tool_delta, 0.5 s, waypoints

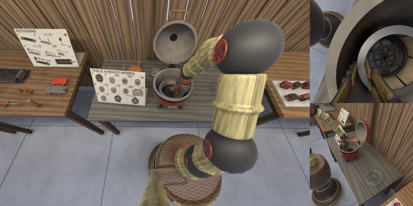R 181 782 444, 0 100 0, -47 0 88, 23. Base. Camera 940, 0 89 45, 100 0 0

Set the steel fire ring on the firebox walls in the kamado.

R500500503499500500515 B500500500
